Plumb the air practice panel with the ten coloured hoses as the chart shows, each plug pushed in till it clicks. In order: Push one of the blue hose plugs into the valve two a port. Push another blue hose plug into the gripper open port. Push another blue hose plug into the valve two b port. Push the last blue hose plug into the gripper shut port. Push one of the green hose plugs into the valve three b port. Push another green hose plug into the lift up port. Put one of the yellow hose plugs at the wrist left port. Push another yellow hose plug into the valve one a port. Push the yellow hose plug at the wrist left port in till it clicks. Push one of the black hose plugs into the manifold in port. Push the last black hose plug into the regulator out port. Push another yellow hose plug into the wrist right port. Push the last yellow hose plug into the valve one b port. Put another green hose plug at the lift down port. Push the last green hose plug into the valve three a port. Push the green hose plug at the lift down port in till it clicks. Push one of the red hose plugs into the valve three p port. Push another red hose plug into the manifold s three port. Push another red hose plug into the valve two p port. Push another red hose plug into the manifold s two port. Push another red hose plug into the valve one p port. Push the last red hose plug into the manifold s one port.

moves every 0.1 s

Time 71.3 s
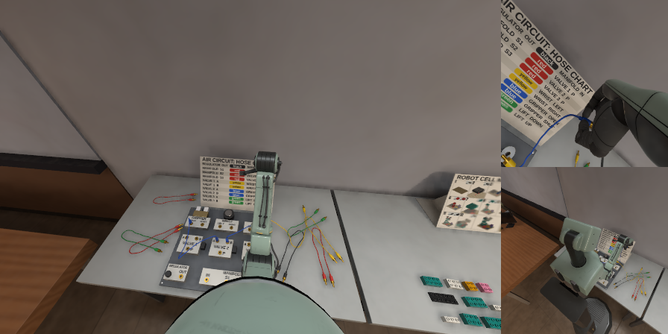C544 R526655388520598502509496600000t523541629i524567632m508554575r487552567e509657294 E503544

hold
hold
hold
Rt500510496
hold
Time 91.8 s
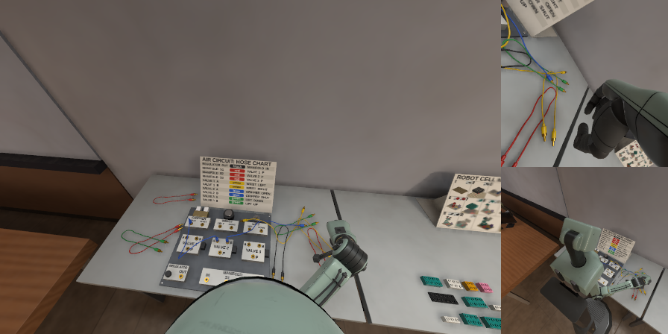C544 R595686327541591502508494600011t522535628i523578630m508553589r487548579e512671249 E503544

hold
hold
hold
hold
hold
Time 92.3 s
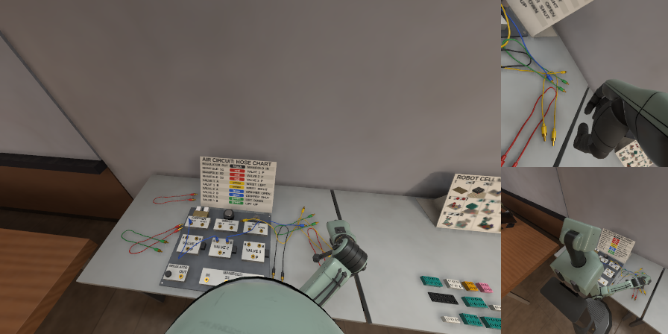C544 R595686327541591502508495600011t522535628i523578630m508553589r487548579e512671249 E503544

hold
hold
hold
hold
hold
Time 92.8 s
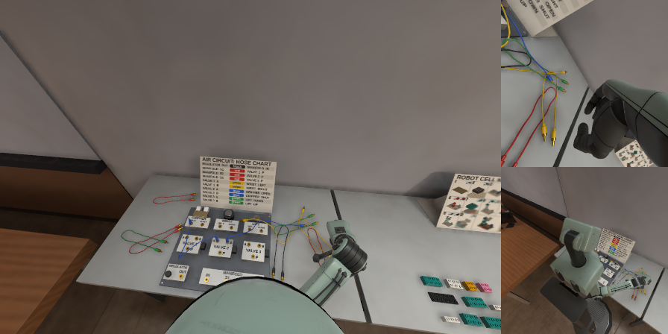C544 R595686327541591502508495600011t522535628i523578630m508553589r487548579e512671249 E503544

hold
R495503508500498503500
R490506518500496505500
R486509527499495507500
R481511533499494510500
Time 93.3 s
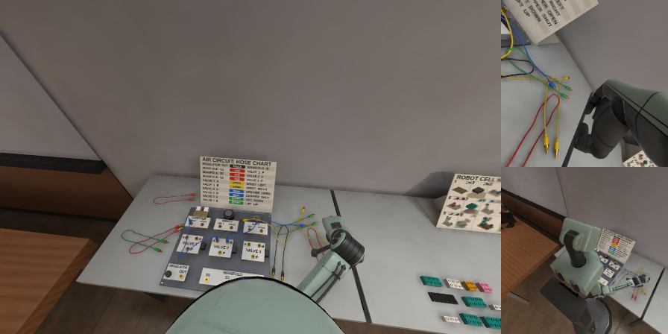C544 R592688333536593503505495600011t522535628i523578630m508553589r487548579e515670252 E503544

R477513540500493512500
R476514543500492513500
R476514542500492512500
R478513539500492511500
R481512533501493509500
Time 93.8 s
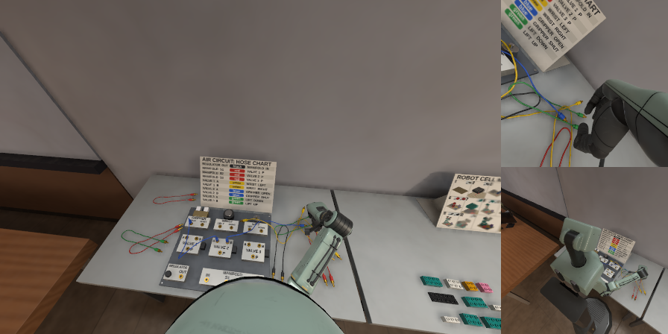C544 R577696357513599504490497599011t522535628i523578630m508553589r487548579e523667264 E503544

R484512527501495507500
R489514518501497505500
R495516510501499503500
R498515504
R499511501
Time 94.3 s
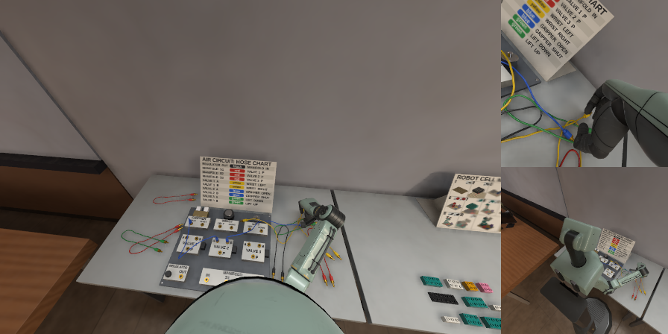C544 R572704366504600505485496599011t522535628i523578630m508553589r487548579e525665269 E503544

hold
hold
hold
hold
hold
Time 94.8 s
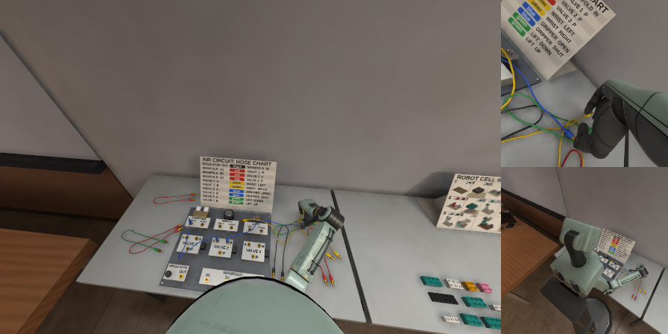C544 R571706366504600506485495599011t522535628i523578630m508553589r487548579e525665268 E503544

hold
hold
hold
hold
hold
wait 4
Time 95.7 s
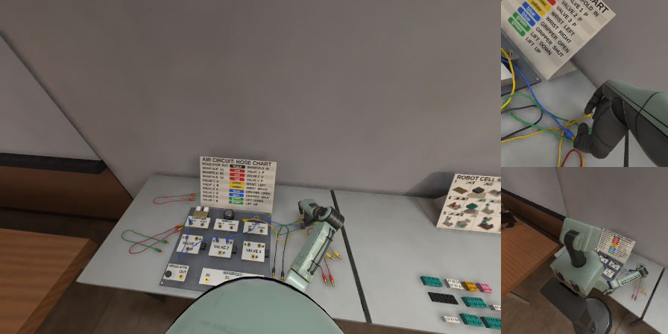C544 R571706366504600506485495599011t522535628i523578630m508553589r487548579e525665268 E503544

R501510497500501497500
R503521494501502495500
R503527494501502494500
R503527495501502495500
R501525497501502497500
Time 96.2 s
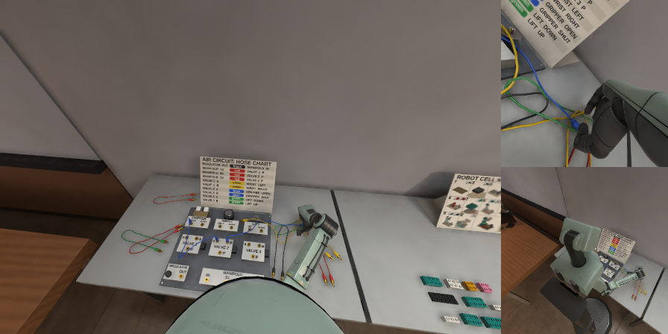C544 R573715364511599506488495599011t522535628i523578630m508553589r487548579e521667264 E503544

R501523498
R500517499
R500511499
hold
R500501500
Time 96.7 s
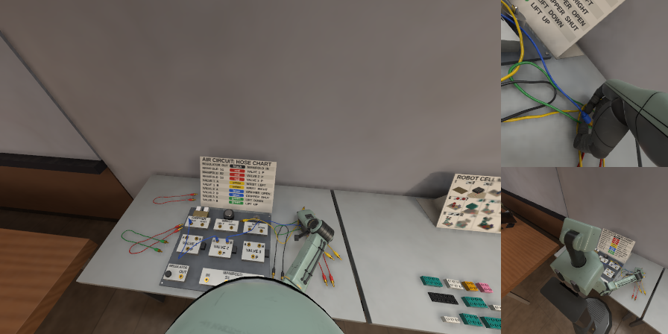C544 R573724363513599507489495599011t522535628i523578630m508553589r487548579e520668263 E503544

Ri500498500
Rt500504500i500495500
hold
Rt500504500i500495500
Ri501495500
